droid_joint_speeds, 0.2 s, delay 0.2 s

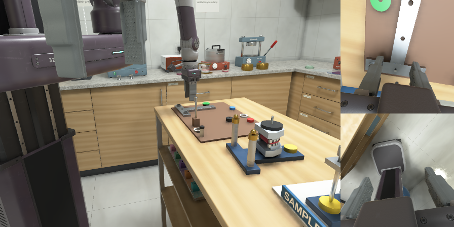R joints -8 7 6 137 0 30 8, 315 -151 1166, 0 0 -100, 0 -100 0, 94. L joints 77 40 41 85 1 13 -38, 143 545 934, 0 0 -100, 65 -76 0, 49. Torso joints 877. Base. Camera 489 -351 1187, -42 85 -33, 90 44 -3

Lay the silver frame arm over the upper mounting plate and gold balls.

[0.00, 0.00, 0.00, 0.00, 0.00, 0.00, 0.00, 0.00, -0.02, 0.32, 0.03, -0.22, 0.01, -0.13, -0.02, 0.48, 0.000, 0.000, 0.000, 0.00]
